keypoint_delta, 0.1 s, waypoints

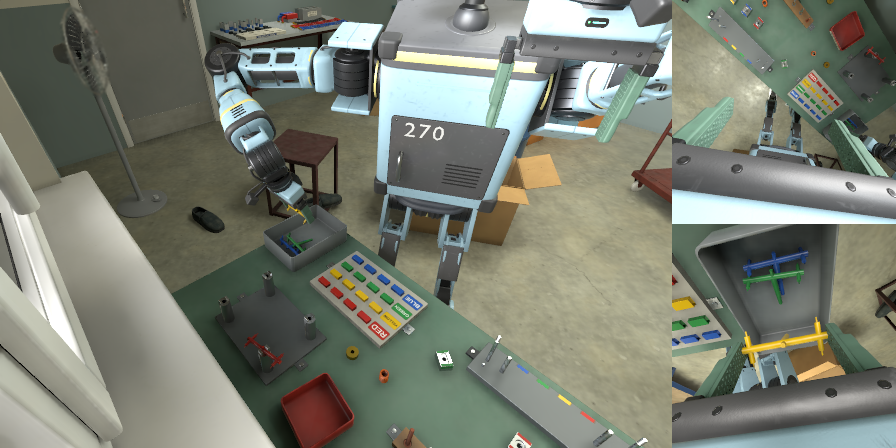R -101 610 792, 28 92 26, -69 1 73, 91. L 246 171 392, 0 100 1, -96 0 29, 110. Base. Camera 1509, 0 64 77, 100 -1 0

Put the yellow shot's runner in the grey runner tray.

R499538504507488530533485509 L500500501500499498500499498 B500500500
